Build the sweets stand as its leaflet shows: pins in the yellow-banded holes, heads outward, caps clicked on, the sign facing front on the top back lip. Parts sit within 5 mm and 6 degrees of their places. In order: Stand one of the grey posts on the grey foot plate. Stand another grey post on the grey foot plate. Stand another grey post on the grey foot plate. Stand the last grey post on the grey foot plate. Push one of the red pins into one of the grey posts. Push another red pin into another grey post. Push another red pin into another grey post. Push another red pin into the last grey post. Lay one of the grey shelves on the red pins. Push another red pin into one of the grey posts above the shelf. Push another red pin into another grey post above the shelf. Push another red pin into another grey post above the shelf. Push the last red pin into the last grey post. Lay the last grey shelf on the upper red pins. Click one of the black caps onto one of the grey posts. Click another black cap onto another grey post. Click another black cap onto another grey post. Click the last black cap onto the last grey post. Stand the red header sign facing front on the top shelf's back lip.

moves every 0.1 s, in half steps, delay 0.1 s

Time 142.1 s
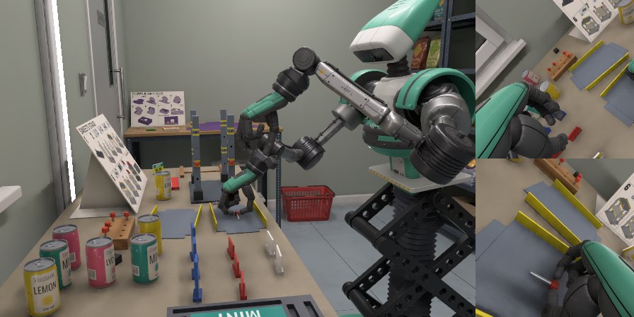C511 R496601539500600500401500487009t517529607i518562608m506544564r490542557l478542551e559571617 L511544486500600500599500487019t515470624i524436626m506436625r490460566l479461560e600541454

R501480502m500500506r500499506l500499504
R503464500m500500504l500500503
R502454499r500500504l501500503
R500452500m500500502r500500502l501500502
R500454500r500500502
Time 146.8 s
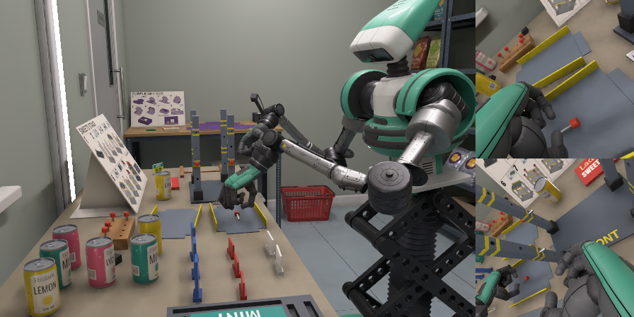C511 R510563594504531405420558515014t518526607i518568608m506543574r490540566l479539560e592588656 L498597531500600500599500516008t518470606i518437608m506457574r490460566l479461560e585565478

L502524496500502500500
R501500502 L502518499t500496500i500504500
L500516500t500495500i500505500
L500514500i501505500
Li501505500
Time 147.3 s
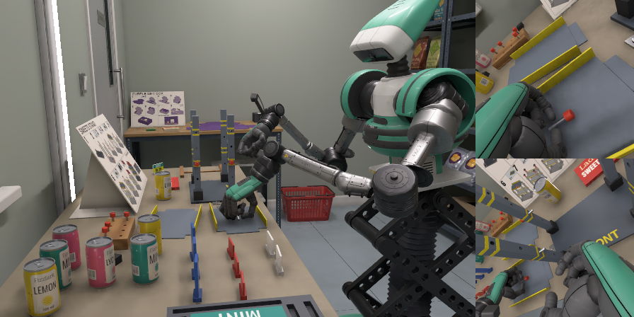C511 R510563594504531405420558515014t518526607i518568608m506543574r490540566l479539560e593588656 L499603531499600500599500515003t518466606i518440608m506457574r490460566l479461560e587566477

Li501505500
Lt500499500
Lt500498500i500504500
Lt500497501i500504501
Lt500500499i499500500r500500499
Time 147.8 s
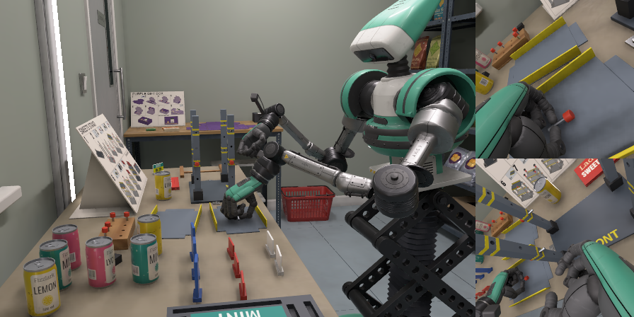C511 R511563594504531405420558515014t518526607i518568608m506543574r490540566l479539560e593588656 L498603531499600501599501515000t517464606i519446607m506457574r490460566l479461560e587566478

Lt500498498i500502498m500500497r500500497l501500497
L502506499t501498498
L502498499t501497499m500500497r500500497
L503490500i500503500m500500497r500500497l500500497
L502482499m500500497r500500497
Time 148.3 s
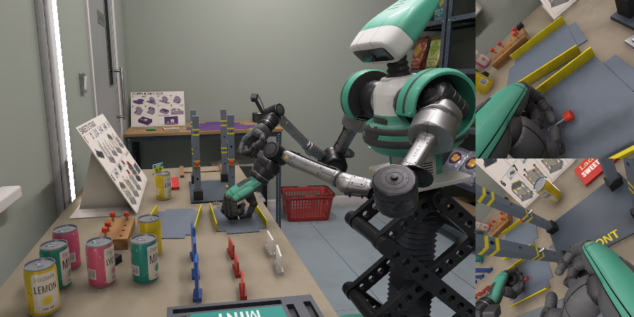C511 R510563594504531405420558515014t518526607i518568608m506543574r490540566l479539560e593588656 L499603531499600500599500515000t518463605i519446606m506456571r490460563l479461557e587566478

L500476500m500500497r500500497l500499498
L500468500
L501460502t500497499i501503498m500500497r500499498l500499498
L500458500
L500464500
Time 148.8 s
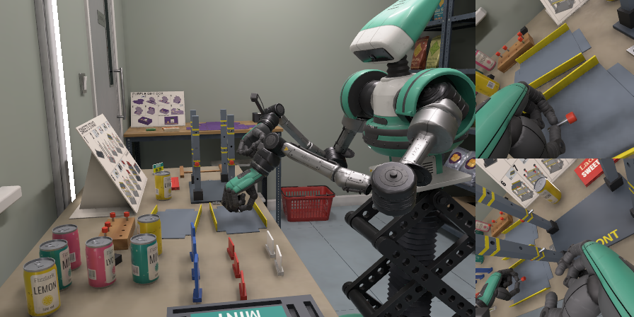C511 R510563594504531405420558515014t518526607i518568608m506543574r490540566l479539560e593588656 L499596531499600500599500515000t518463605i519447607m507456567r490460559l479460554e586565477

L500478500i500504498m500499498r500499499l500499499
hold
hold
hold
Rt500499502i499502504m500500502
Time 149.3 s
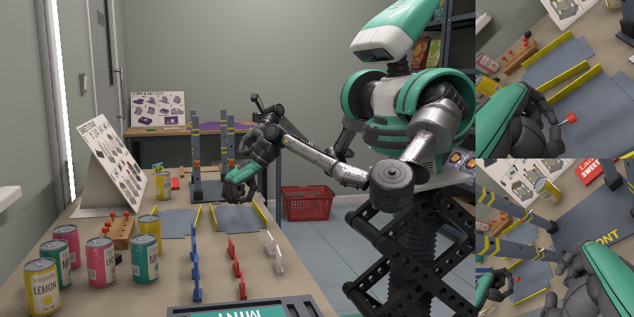C511 R510563594504531405420558515014t518526607i518568608m506543574r490540566l479539560e593588656 L499591530500600500599500515000t518463606i519447608m507455564r490458558l478459552e585563477

Rt500492511i499511513m499502516
Rt500479517i501526517m498520539
Rt499469514i505532511m499544546
Rt498472505i506521503m501553530
Rt498484499i505510499m502542510
Rt499493498i503503499m501523500
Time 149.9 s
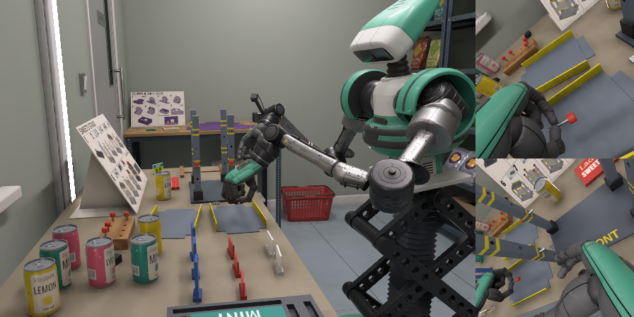C511 R510563594504531405420558515084t517494625i521603625m505584625r490540566l479539560e593588656 L499591530500600500599500515000t518463606i519447608m507455564r490458558l478459552e585563477

hold
hold
R512504469t500509501i500492501m500493500 L491494474514504502500
R525510435501502502500t500515501i500486501m500487500 L483488448529510506500
R534514410t499515501i500486500m500487500 L477482426541512510500
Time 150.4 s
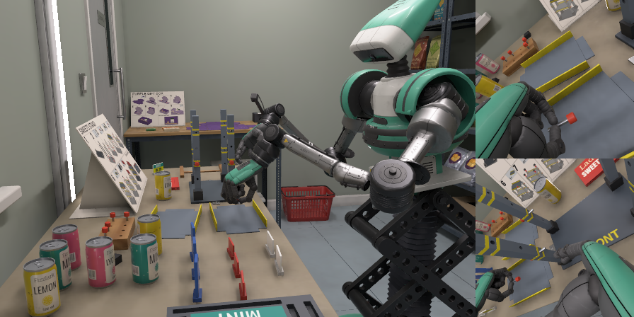C511 R511564592504531405420558515096t516490624i524603625m506604625r490540566l479539560e593588655 L498591529499600503599500514000t518463606i519447608m507455564r490458558l478459552e586563476

R535516401501502502500t499513500i500489500m500488500 L475480420547514511500e554488449
R527516397501502502500t500513500i500488500m500488500 L472480419548514512500e546488457
R513516395t500513500i500487500m500488500 L472482427545512512500e535492473
R492516395501500502500t500512500i500488500m500488500 L478486442536508509500
R471514398504500502500t500510500i500488500m500488500e451492452 L485490459525506507500
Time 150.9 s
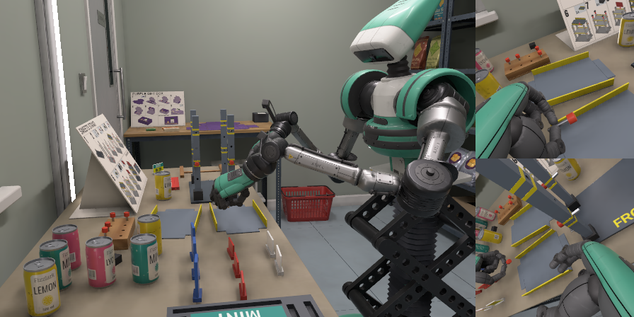C511 R518568566502532405419556517053t515513624i524580625m506583625r490540566l479539560e593592645 L491586511494590542600506503000t518463606i519447608m507455564r490458558l478459552e598561465

R453516406t500509500i500489500m500488500e431480466 L494496477512502503500
R438514414t500508500i500495500m500493500e421468475
R431512417500502500500t500503500i500496500m500495500e418460475
R429510418501502502500t500503500m500497500e415450477 L500498503500500500500
R431512421t500503499i500497499r500500499l500500499e416442479
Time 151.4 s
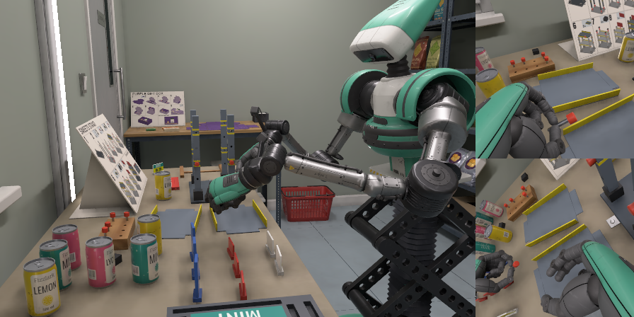C511 R505572541502534406419555518026t515526624i524567625m506568625r490540566l479539560e576586635 L489585506492585552600508502000t518463606i519447608m507455564r490458558l478459552e599561464

R436512430t500502500i500499500r501500500l500499500e424438480
R449508446500502500500i500501500r501500500e442448480
R463504465r500500501e465466478
R480502482500502500500r499500500
R492498496
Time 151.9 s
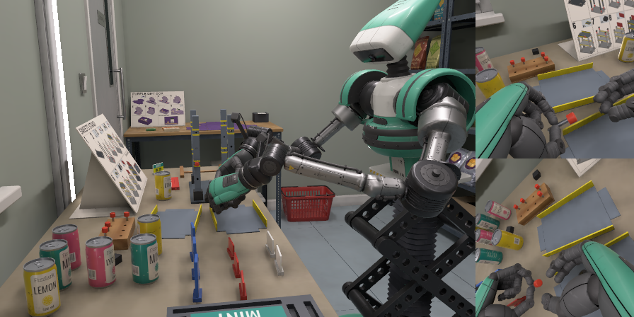C511 R491575524501534406418554519022t515528624i524565625m506566625r491540566l479539560e560573630 L489585506492585552600508502000t518463606i519447608m507455564r490458558l478459552e599561464

Lt499497500i501504497r499499499
hold
hold
hold
R497508490500502500500i500499500m500499500
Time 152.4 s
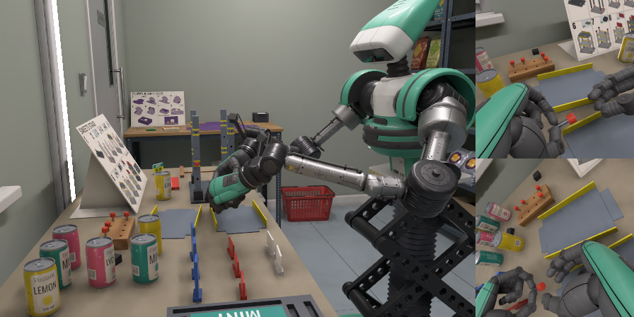C511 R490575524500534406418554520022t515529624i524566625m506566625r490540566l479539560e559573629 L489585506492585552600508502000t517463607i519447607m507455564r490458557l478459552e599561464

R495516476
R495520472501504502500
R495516476500504503500
R498510487
hold
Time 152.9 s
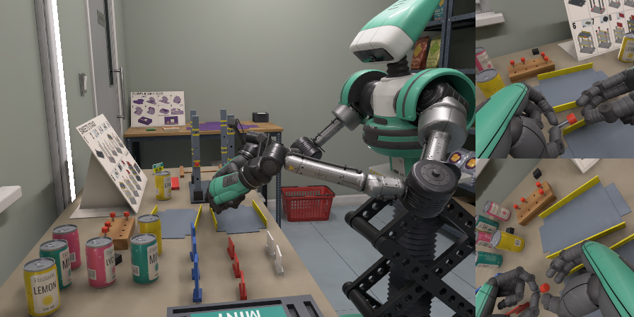C511 R489579519498534406418553521021t515528624i524565625m506565625r490540566l479539560e560573624 L489585506492585552600508502000t517463607i519447607m507455564r490458557l478459552e599561464

hold
hold
hold
R499504491
R498508484t500503500i500498500m500498500
R499508481t500505500i500496500m500495500 Lt501496498
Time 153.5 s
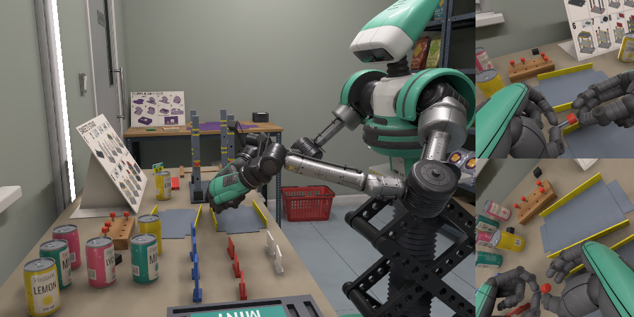C511 R489580517498534406418553521021t515529624i524565625m506565625r490540566l479539560e560573623 L489585506492585552600508502000t517463607i519447607m507455564r490458557l478459552e599561464

R501504484t500505500i500495500
R500502490t500505500i500495500m500495500
Rt500505500i500495500m500495500
Rt500505500i500495500m500495500
Rt500500499m501500500
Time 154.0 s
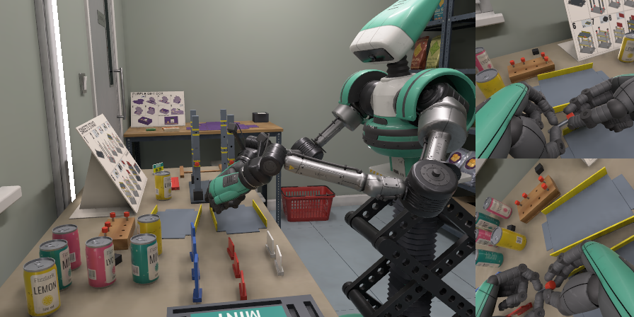C511 R488581515498534406418553522008t515535625i524558626m506558626r490540566l479539560e560573620 L489585506492585552600508502000t517463607i519447607m507455564r490458557l478459552e599561464

Rt500505498i499498499m500499499
Rt501510497i499497499m500497498r500500497l500501498
Rl501500497 Lt500497498i500502499
Ri499497498r500500497l501501497 Lt500499499i500501499
Rt501507498i499496498r500500497l501501497 Lt500501500i500499500
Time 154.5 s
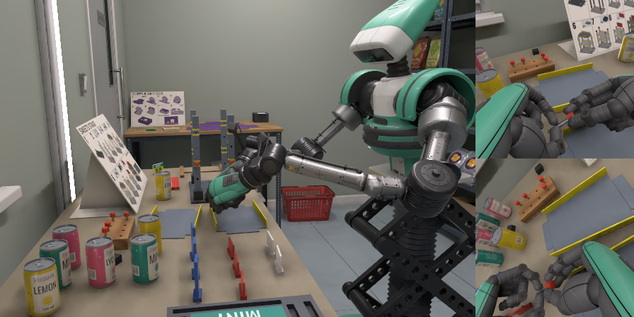C511 R488581515498534406418553522006t515537624i524558626m506557625r490540563l479539557e560573620 L489585506492585552600508502000t517463607i519447607m507455564r490458557l478459552e599561464

Rm500496498r500500497 Lt500502500
Rr500500497l500500498 Lt500503500i500498500
Rt501508497r500501497l500500498 Lt500503500i500497500
Rl500500498 Lt500505500i499493500m500501503r500500502l500500502
Ri499495498r500501497l500501498 Lt500503500i499493501m500501505r500502503l500501504
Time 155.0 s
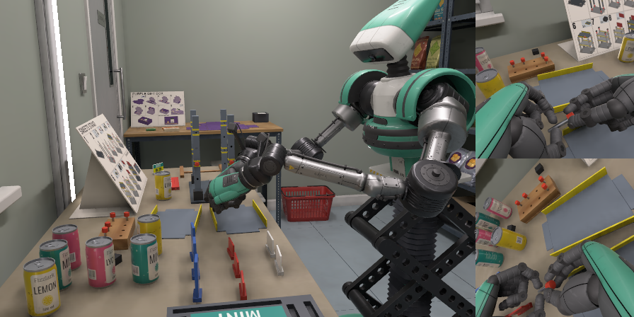C511 R488581515498534406418553522006t515537624i524558625m506557625r490541559l479540554e560573620 L489585506492585552600508502002t517467607i519444607m507455564r490458557l478459552e599561464

Rl500501498 Lm500501507r501503504
Rt501509497r500501498 Li499497500m500500506r500501503l501502503
Rl500501499 L502498499m500500504r500500502l501501503
Rr500502499 L503486490r500500502l501501503
L503472483m500500502r500500502
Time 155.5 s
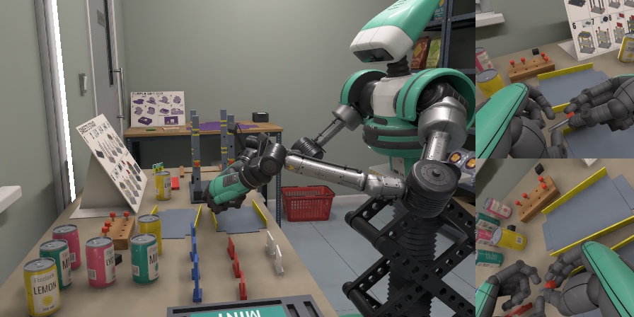C511 R488581515498534406418553522005t515537624i524557625m506557625r490542556l478541551e560573620 L489585506492585552600508502007t517469607i518437608m507457573r490460562l479461558e599561464

L504462478r500500502
Rt501510497m499495498 L504460478r500500502l500500501
L503464480r500500502
L503472483
Rt501510497i499494498m500496498 L503484490
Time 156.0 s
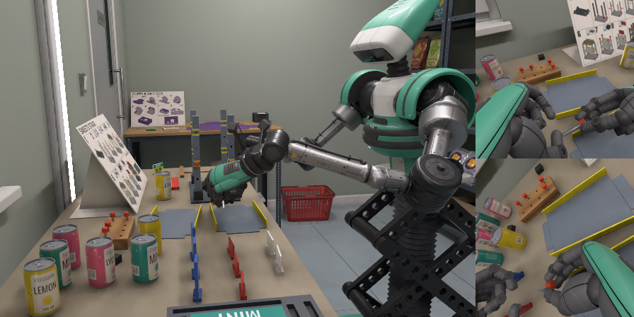C511 R488581515498534406418553522005t515537624i524558625m506556625r490543556l478542551e560573620 L490576501492585552600508502007t517469607i518437608m507457574r490460566l478461560e599558462

hold
hold
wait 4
L500498503
hold
hold
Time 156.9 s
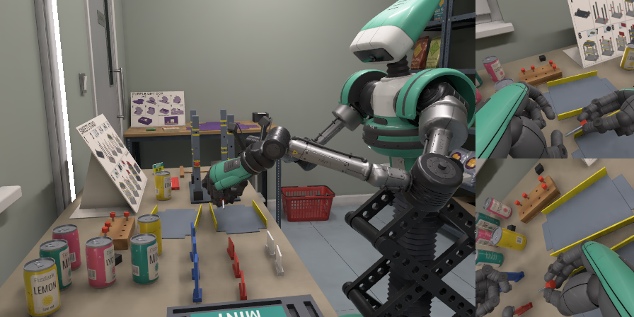C511 R488581515498534406418553522005t515537624i524557625m506556625r490543556l478542551e560573620 L490574500492585552600508502007t517469607i518437608m507457574r490460566l478461560e599557462

hold
Lt500501501i500499503
Lt501507508i499491511m499499511
Lt501521517i501476517m498489532
Lt500534515i504465512m499461546
Lt500531507i504472504m501441536
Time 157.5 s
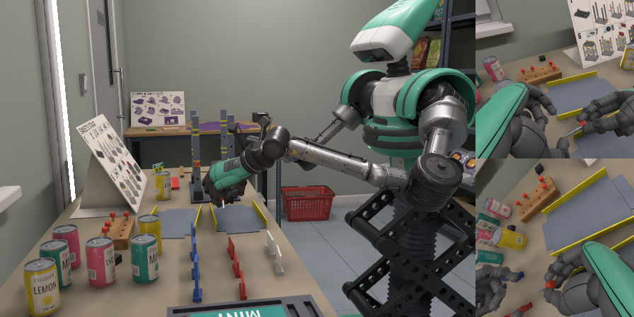C511 R488581515498534406418553522005t515537624i524557625m506556625r490543556l478542551e560573620 L490574500492585552600508502034t518484621i517418624m505452599r490460566l478461560e599557462

Lt497520500i505486500m502455516
Lt497510498i504493499m501474502
hold
Lm500495500
R507496507 Lt500492501i500503501m500505500
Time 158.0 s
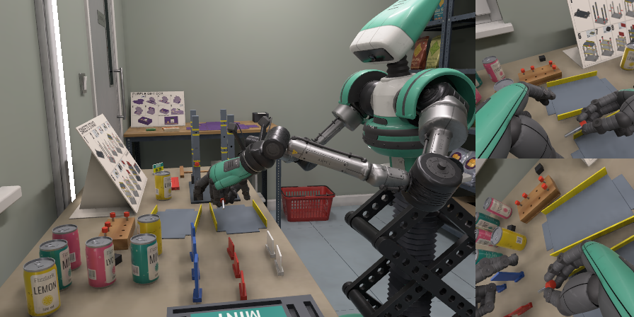C511 R488581515498534406418553522005t515537624i524557625m506556625r490543556l478542551e560573620 L490574500492585552600508502096t515512623i524394624m506395626r490460566l478461560e599557462

R526488530497498500500e508512539 Lt500486501i500509501m500511499
R547478555496498501500e511516571 L506502508497498502500t500484501i500511501m500511500
R561472572494498502500e519520589 L523510535486494508500t500487500i500512500m500512500
R569468579492496503500 L539518565474488516500t500487500i500511500m500512500
R569468583492494503500 L553524585466482522500t500486500i500511500m500512500
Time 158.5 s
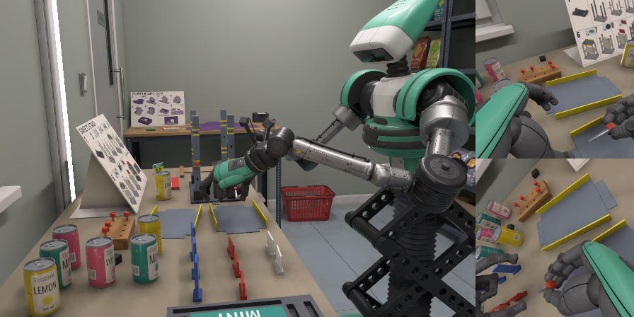C511 R498576526498531405418553519005t515537624i524557625m506556625r490543556l478542551e562576632 L492576504487588546599512504068t515493624i524409626m506410625r490460566l478461560e601557461

R566468586492494503500 L559528596463480524500t500486500i500511500m500512500
R557472590492496503500 L559530600461480525500t500489500i500511500m500512500
R545474598492496503500e545488605 L555528598461480525500t500491500i500512500m500512500
R530478604492494503500e547472611 L552526593463482524500t500492500i500513500m500512500
R518482608492494503500e551460613 L546524582468482520500t500492500i500513500m500511500
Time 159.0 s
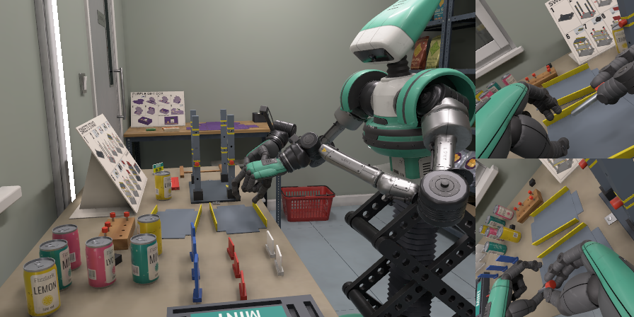C511 R513568550501525403415552513005t515537624i524557625m506556625r490543556l478542551e574578657 L506583528462592511592537513031t515475624i524427626m506429625r490460566l478461560e607567465

R509486612492494503500e555448611 L536520565474486516500t500498499i500502499m500502499l500500499
R501490612492494503500e557434607 L525514541481490511500t500501500i500502500m500501500l501500500
R496494611492496503500e558418599 L511506519t500502500i500501500
R492496609492496503500 Lt500496499i499505499m500504499r500500499l500500499
R489498611492496503500 Lt501493499i499505499m500504499r500500497l500500497
